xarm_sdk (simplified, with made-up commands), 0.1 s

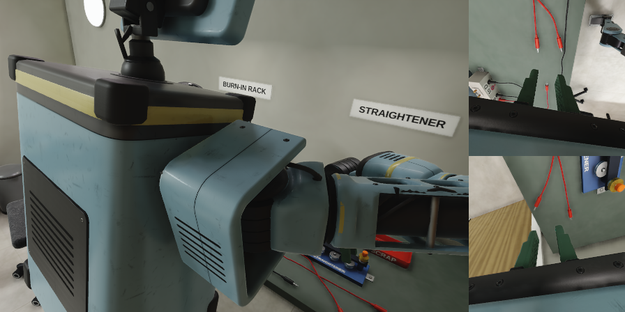R 341 -344 184, 0 -29 -96, 100 -8 3, 28. L 341 1 182, 15 22 -96, -97 23 -10, 28. Base. Camera -235 -402 641, 73 55 -40, 63 -78 7
right.set_servo_cartesian([340.6, -343.7, 183.6, 178.3, 16.5, 84.9])
right.set_gripper_position(218)
left.set_servo_cartesian([340.9, 0.7, 182.3, -174.1, 14.7, -102.1])
left.set_gripper_position(218)
base.move(0.0, 0.0, 0.0)

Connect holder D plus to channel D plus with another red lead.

right.set_servo_cartesian([340.9, -343.4, 183.6, 178.3, 16.5, 84.9])
left.set_servo_cartesian([341.3, 1.0, 182.2, -174.1, 14.6, -102.1])
base.move(-2.6, -12.1, 0.0)
